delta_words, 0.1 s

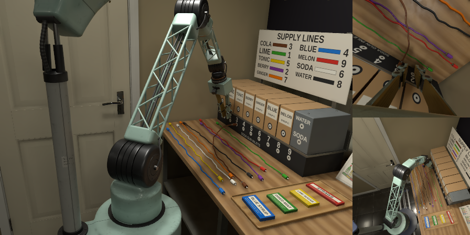R 322 526 1667, 27 94 22, -69 3 72, 25. Base. Camera 638, 1 32 95, 100 -2 0

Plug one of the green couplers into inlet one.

R left 4 down 1 away 14 ccw 10 B500500500
